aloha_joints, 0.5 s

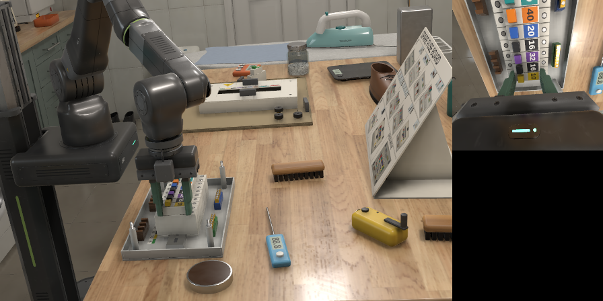R joints 51 56 58 0 66 -142, 409 -543 928, 0 0 -100, 100 1 0, 44. Torso joints 480. Base. Camera 652 -1546 1460, -12 92 -38, 99 9 -10
[0.897, 0.976, 1.006, -0.001, 1.155, -2.472, 0.40, 0.480, 0.000, 0.000, 0.000]

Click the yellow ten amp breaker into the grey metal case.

[0.897, 0.974, 1.002, -0.001, 1.163, -2.472, 0.54, 0.481, 0.000, 0.000, 0.000]
